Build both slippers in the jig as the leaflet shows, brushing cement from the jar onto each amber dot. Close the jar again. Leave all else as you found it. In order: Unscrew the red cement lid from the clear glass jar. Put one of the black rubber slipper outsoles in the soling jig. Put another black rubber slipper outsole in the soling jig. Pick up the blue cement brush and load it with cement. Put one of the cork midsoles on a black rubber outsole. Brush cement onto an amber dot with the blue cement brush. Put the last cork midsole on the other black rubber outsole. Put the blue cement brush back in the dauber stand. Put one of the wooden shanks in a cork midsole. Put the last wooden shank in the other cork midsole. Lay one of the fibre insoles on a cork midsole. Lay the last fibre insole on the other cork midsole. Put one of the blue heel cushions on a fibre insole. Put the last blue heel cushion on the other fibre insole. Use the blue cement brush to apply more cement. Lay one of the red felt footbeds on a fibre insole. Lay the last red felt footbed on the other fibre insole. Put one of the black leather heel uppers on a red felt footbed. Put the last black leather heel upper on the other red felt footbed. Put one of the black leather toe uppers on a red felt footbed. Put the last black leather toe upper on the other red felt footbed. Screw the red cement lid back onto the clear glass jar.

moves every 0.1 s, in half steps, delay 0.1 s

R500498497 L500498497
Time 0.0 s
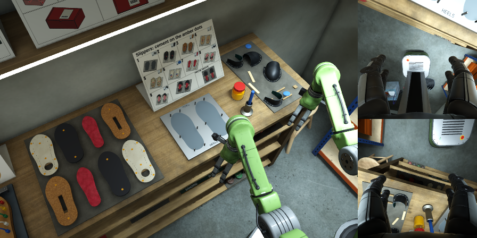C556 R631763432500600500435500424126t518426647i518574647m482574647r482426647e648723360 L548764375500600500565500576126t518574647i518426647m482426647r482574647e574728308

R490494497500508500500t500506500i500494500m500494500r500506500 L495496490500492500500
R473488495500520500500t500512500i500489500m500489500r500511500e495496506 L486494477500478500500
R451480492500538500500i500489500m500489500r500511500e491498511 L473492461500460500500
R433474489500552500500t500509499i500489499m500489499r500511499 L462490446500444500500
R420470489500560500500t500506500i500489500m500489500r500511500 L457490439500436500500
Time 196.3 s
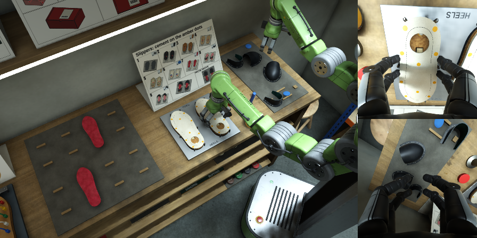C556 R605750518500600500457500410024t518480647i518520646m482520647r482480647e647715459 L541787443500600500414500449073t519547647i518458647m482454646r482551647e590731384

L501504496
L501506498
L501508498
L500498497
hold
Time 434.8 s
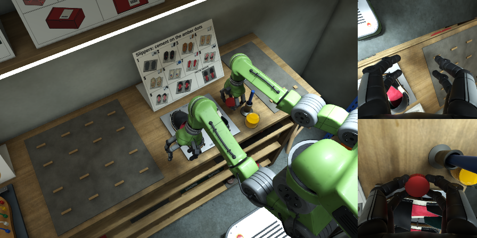C556 R561777456500600501564501423031t520477645i518524646m482526646r482475646e620725406 L504760385465592481407463494071t519544647i518457647m482457646r482543647e567725335

R534448418498470499500 L567524529479546527500
R560454433498468499500 L567520526481548526500
R584464454498470499500 L567518523483550525500
R596474472497474497500e564500465 L567516521483550525500
R581494485497480497500e555494473 L565516519483550525500e514522456
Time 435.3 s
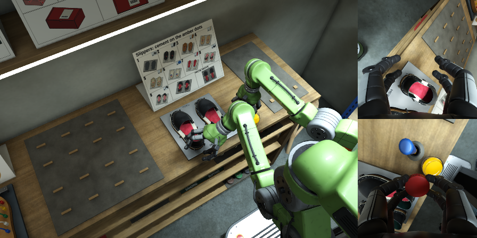C556 R575767442499600502580502441031t520477645i518524646m482526646r482475646e631727395 L519764392439578487424446536071t519544647i518457647m482457646r482543647e575730328

R555512494497486497500 L562514519485550524500e508520457
R528524498 L560514520486550522500e502514454
R510520501 L558512518488552524500
L558512518488552524500
R501502498 L559512517488552524500
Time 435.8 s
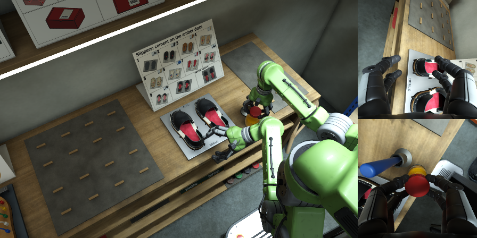C556 R584770441500600501585500447031t520477645i518524646m482526646r482475646e639729391 L536768399421560513467441574071t519544647i518457647m482457646r482543647e576734314

L561512518489552525500
L562512519489550525500
R501500498 L564512521489552525500
Ri501465484m501465484r501537482e500498500 L564514521489552525500e477514478
Ri501465484m501465484r501537482 L565516522488552526500
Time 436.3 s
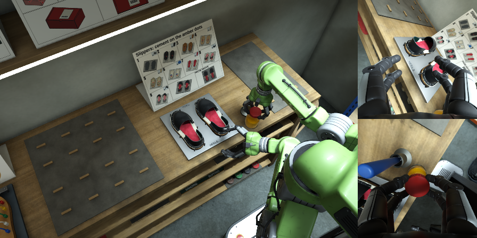C556 R585770441500600501585500447031t520477645i518524646m482526646r482475646e639729391 L553771405423545545518448583071t519544647i518457647m482457646r482543647e571736306

Rt498522491i501465484m501465484r501537482 L568518522489550528500
Ri501465484m501465485r501536483 L570520523489550528500
Ri501465484m501465484r501536483 L571522524491550529500
Ri501465484m502464484r501536483 L573524526490550531500
Ri502465484m502464484r502536483 L575526530491548532500
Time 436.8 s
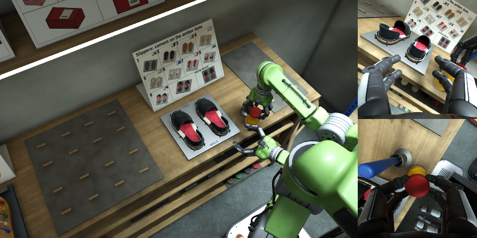C556 R585770441501600501585500447031t519477645i518524646m482526646r482475646e639729391 L570775412437533570561465571071t519544647i518457647m482457646r482543647e567738305

Ri502465484m502464484r502536483 L575528535491546535500
Ri502465484m502465484r502536483 L574528540491544538500
Ri502466484m502465484r502536483 L564524545493538536500
Ri502465484m502464484r502536483 L549520550495530530500
Ri502465484m502464484r502536483 L518518553497516519500
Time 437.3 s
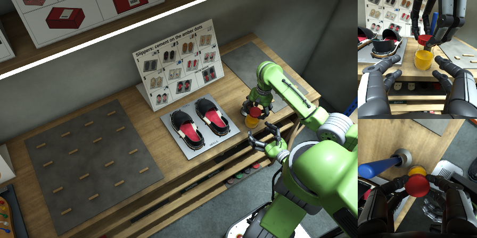C556 R585770441500600501585500447031t519477645i518524646m482526646r482475646e639729391 L590782424460521589591497542071t519544647i518457647m482457646r482543647e570743312

Ri502465484m502464484r502536483 L493516552499506507500
Ri502466484m502465485r502536483 L481514547
Ri502466484m502465485r502536483 L480512541
Ri502465484m502464484r502536483 L481510534
Ri502465484m502464484r502536483 L484508528
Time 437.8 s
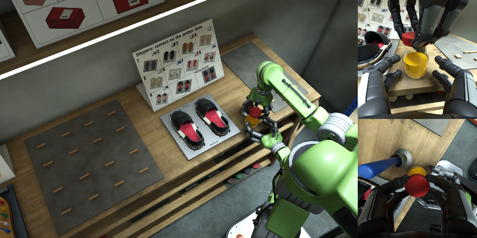C556 R585770441500600501585500447031t519477645i518524646m482526646r482475646e639729391 L587786436462520590592500539071t519544647i518457647m482457646r482543647e575745317

Ri502465484m502464484r502536483 L490504521
Ri502466484m502464484r502536483 L494502513
Ri502466484m502464484r502536483
Ri502465484m502464484r502536483 L497500500
Ri502465484m502464484r502536483
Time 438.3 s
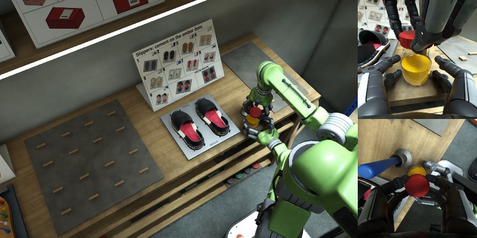C556 R585770441500600501585500447031t519477645i518524646m482526646r482475646e640729391 L585787440462521590592500539071t519544647i518457647m482457646r482543647e577746319

Ri502466484m502464484r502536483
Ri502466484m502464484r502536483
Ri502466484m502464484r502536483
Ri502465484m502464484r502536483
R500498497i502465484m502464484r502536483
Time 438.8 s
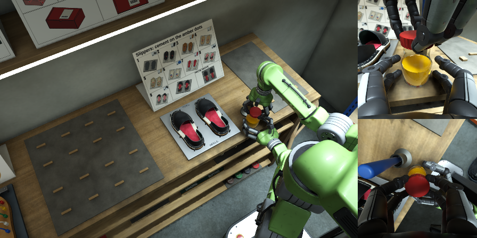C556 R585770441500600501585500447031t519477645i518524646m482526646r482475646e640729391 L585787440462521590592500539071t519544647i518457647m482457646r482543647e577746319

Ri502466485m502464485r502536483
Ri502466485m502464485r502536483
Ri502466484m502464484r502536483
Ri502465484m502464484r502536483
R501500498i502465484m502464484r502536483 Lt500495500i500505500m500505500r500495500
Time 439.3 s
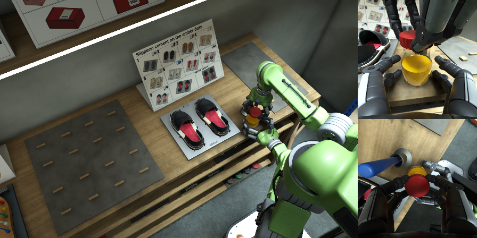C556 R584770440500600501585500447031t519477645i518524646m482526646r482475646e639729391 L585787440462521590592500539071t519544647i518457647m482457646r482543647e577746319

R500502500500498500500i502465484m502464484r502536483
R502502501i502465484m502464484r502536483 Lt500495500m500505500r500495500
R502502501499496502500i502465484m502464484r502536483 Lt500495500i500505500m500505500r500495500
Ri502466484m502464484r502536483 Lt500495500i500505500m500501500r500495500
R500500500i502466484m502464484r502536483 Lt500495500i500505500m500499500r500495500
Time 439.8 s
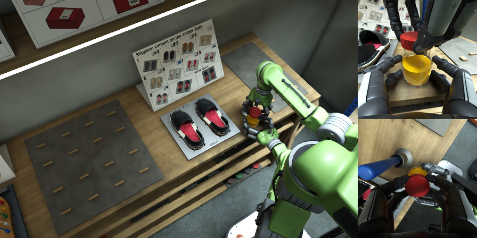C556 R584771441500600500586500449031t519477645i518524646m482526646r482475646e639729391 L585787440462521590592500539058t519537647i518462647m482461647r482537647e577746319

Ri502465484m502464484r502536483 Lt500499500i500501500m500501500r500499500
R501500498i502465484m502464484r502536483 Lt500490498i500516497m500517497r500485497
Ri502466484m502464484r502536483 Lt500480495i500531492m500531493r500471492
Ri502466484m502464484r502536483 Lt500472491i500541485m500540487r500461486
Ri502466484m502464484r502536483
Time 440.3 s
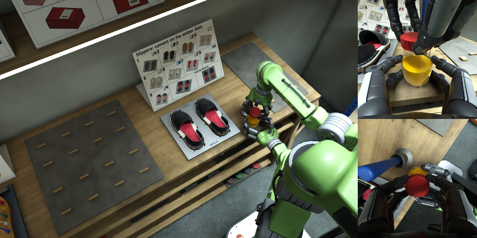C556 R584771441500600500586500449031t519477645i518524646m482526646r482475646e639729391 L585787440462521590592500539053t519534646i518465647m482464646r482535646e577746319

R502500501498498499500i502465484m502464484r502536483 Li500539486
R502500504491498495500i502466484m502464484r502536483
R499500507487500494500i502466484m502464484r502537483 L501500498
R498500509484500494500i502466484m502464484r502537483
R499502504488500495500i502466484m502464484r502537482
